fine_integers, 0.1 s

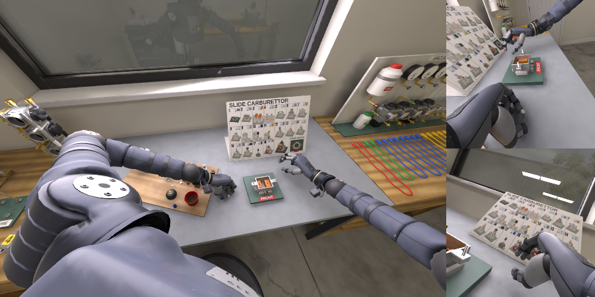R 625 24 47, 12 68 -72, 49 59 64, 23, tips 15 28 124, 23 65 125, 6 66 125, -10 41 66, -22 39 59. L 371 174 -1, -12 -41 -90, -92 39 -5, 0, tips 17 -36 106, 19 -54 108, 6 -44 69, -10 -41 61, -21 -40 55. Base. Head 32 48. Camera 117 42 632, 56 36 -74, 54 -84 0
62496,2389,4715,-7827,-27287,-11399,2296,1492,2778,12411,2329,6536,12518,600,6611,12506,-994,4051,6610,-2155,3859,5923,37080,17354,-70,15222,-23245,4033,0,1668,-3560,10604,1870,-5437,10827,599,-4416,6866,-989,-4071,6113,-2130,-3984,5527,0,0,0,5660,8383

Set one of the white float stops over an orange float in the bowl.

62493,2389,4716,-7827,-27286,-11400,2279,1505,2753,12416,2338,6472,12481,597,6544,12505,-1001,4084,6620,-2128,3852,5914,37085,17357,-407,15225,-23246,4027,28,1677,-3761,10510,1871,-5175,10693,591,-4424,6867,-1000,-4091,6101,-2062,-3927,5591,-7,1,0,5654,8383
